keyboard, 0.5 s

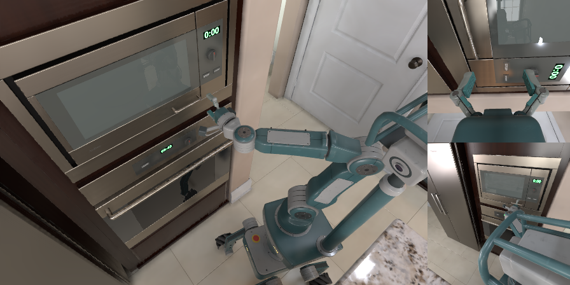R -26 662 683, -58 1 81, -1 -100 0, 70. Base. Camera 2029, -1 79 61, 100 1 0

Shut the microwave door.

esc
